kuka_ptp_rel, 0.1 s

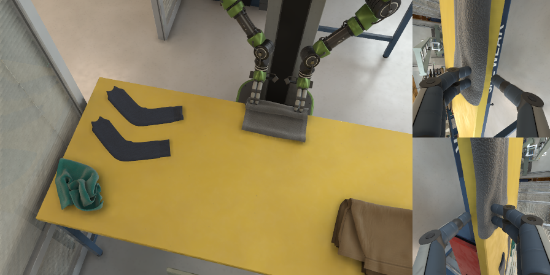R joints -59 -23 77 -24 -46 76, 311 -99 807, 87 -1 -50, 50 -1 87, 33, tips 0 -26 145, 12 24 146, -12 24 147. L joints -60 -23 77 -24 -46 75, 310 98 807, 87 -1 -50, -50 -1 -87, 33, tips 0 25 145, 12 -24 146, -12 -24 147. Torso joints 829. Base. Camera 1325 -36 2328, -45 -14 -88, -23 97 -3

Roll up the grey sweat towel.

R: PTP_REL {A1 0.03, A2 -0.06, A3 0.17, A4 0.05, A5 -0.09, A6 -0.10}
R: GRIP(23.3)
L: PTP_REL {A1 -0.08, A2 0.02, A3 0.16, A4 -0.14, A5 -0.38, A6 0.04}
L: GRIP(23.4)
